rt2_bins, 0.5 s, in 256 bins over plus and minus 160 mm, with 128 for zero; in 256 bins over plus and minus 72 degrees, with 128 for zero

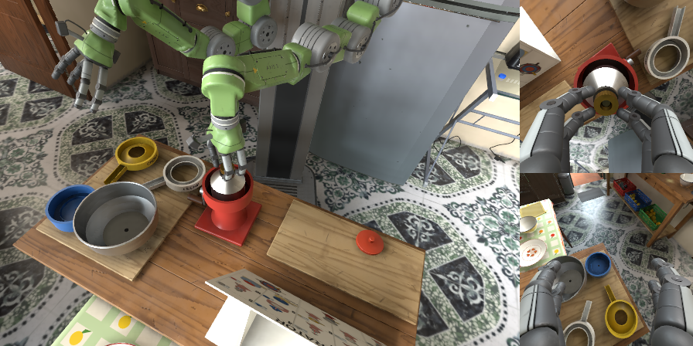R 463 -568 360, 51 -49 -71, -70 -72 0, 126, tips 18 -74 147, 18 74 147, -18 74 147, -18 -74 147. L 557 -184 239, 0 -1 -100, -81 -58 1, 32, tips 18 24 147, 18 -24 147, -18 -24 147, -18 24 146. Base. Camera 1051 -93 807, -65 -1 -76, -8 100 5

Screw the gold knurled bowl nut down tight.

0 128 128 128 127 128 128 0 128 128 128 128 128 128 128 128 128 128 128 128 128 128 127 128 127 191 190 128 128 128 128 128 128 128 128 128 128 128 128 128 128 128
